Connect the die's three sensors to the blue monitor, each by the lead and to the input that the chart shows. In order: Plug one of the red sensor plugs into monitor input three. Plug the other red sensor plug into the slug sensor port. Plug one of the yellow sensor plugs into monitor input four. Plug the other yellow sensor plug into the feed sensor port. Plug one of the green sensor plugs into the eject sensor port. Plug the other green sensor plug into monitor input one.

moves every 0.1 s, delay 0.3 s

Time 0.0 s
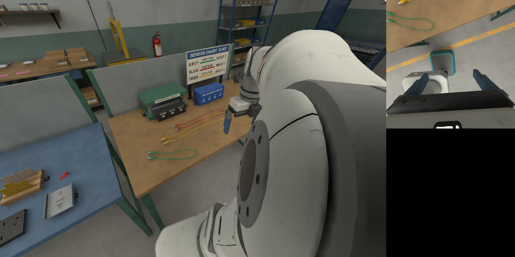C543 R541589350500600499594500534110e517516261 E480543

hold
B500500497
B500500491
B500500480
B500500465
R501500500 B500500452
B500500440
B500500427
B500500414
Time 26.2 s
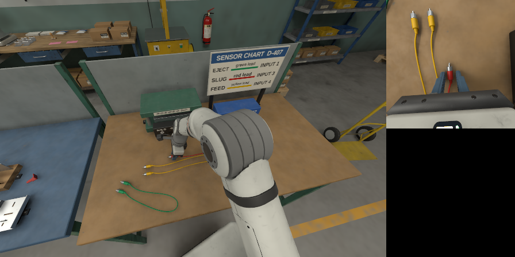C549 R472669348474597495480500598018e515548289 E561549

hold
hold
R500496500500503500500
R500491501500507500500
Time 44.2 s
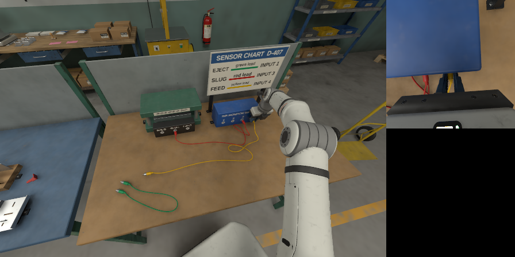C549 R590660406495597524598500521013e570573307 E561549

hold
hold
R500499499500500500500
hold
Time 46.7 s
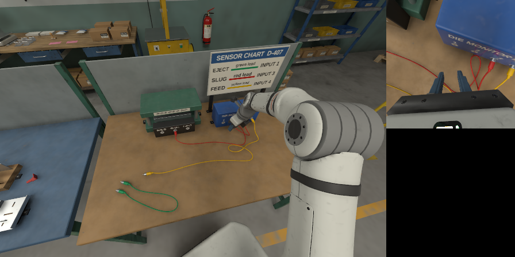C549 R547651380485597519577500564033e551543290 E561549

R448500472500485500500
R448500472500485500500
R448500472499485501500
R447500472499485501500
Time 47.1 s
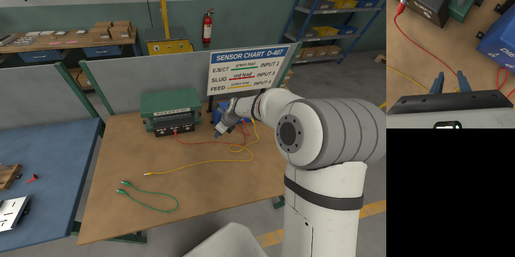C549 R525651369481597516562499579033e542538285 E561549

R448500472500485501500
R448499472500485500500
R448499471500485500500
R447500472500485500500
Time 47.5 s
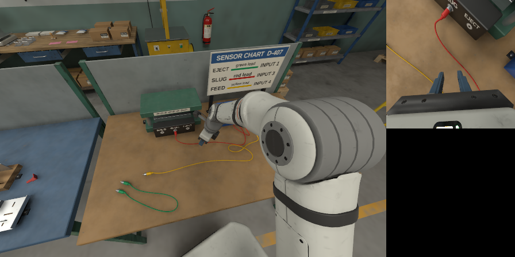C549 R504651357477597511544500590033e533535280 E561549

R448500472500485501500
R448499472499485501500
R449499472499485501500
R448500472500485500500
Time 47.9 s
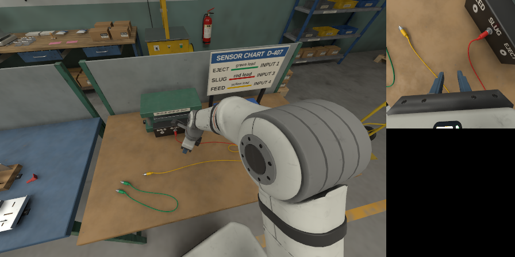C549 R483651346476597507524499597033e524533276 E561549

R448500471500485500500
R449503472500485501500
R451509473500485501500
R458517477500485501500
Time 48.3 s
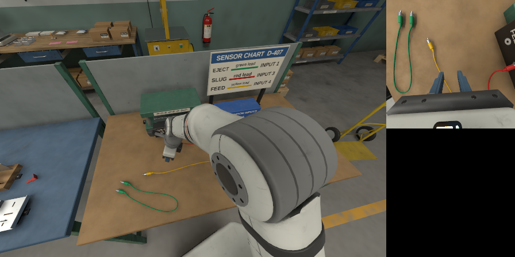C549 R463650334475597501503500600033e514534272 E561549

R471522484500485501500
R485521491500488501500
R495513497500493500500
R498505499
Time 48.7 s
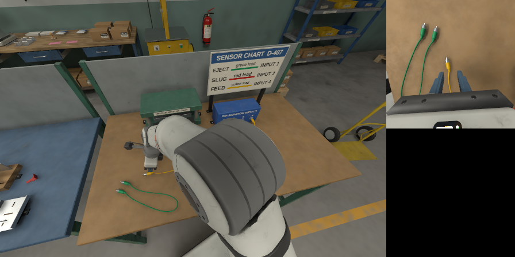C549 R446656325475597496482500598033e505539272 E561549

hold
hold
hold
R500504500499500500493
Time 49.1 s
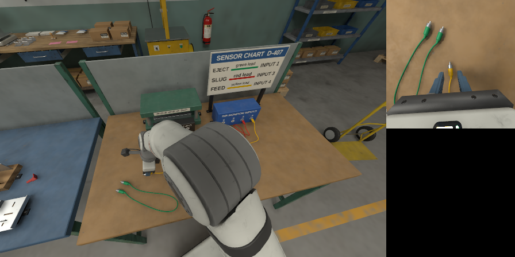C549 R444660324475597494476500597033e503541273 E561549

R500510500
R499517500
R499519500500501501500
R499517499
R500512500
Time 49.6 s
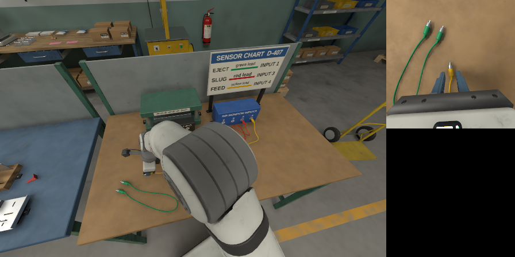C549 R444663324475597493476501597026e502543275 E561549

hold
R500502500
R500501500500500500474
hold
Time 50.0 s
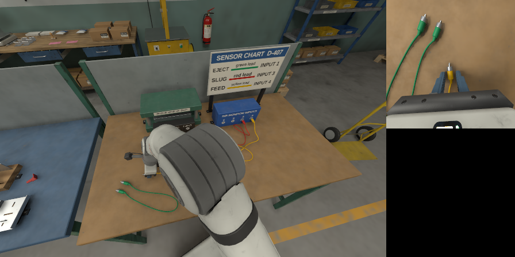C549 R444668324474596493477500597025e500545277 E561549

hold
hold
hold
hold
hold
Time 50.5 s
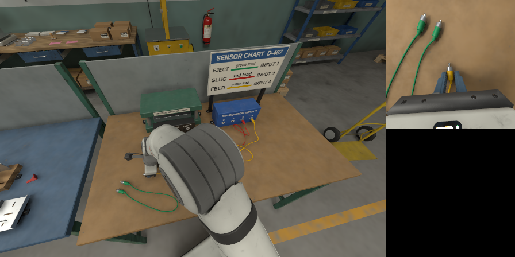C549 R444668324474596494477500597013e500545277 E561549

hold
R500494500500504500500
R500486501500508500500
R500478504500513500500
R502477508500517500500
R503480513500520499500
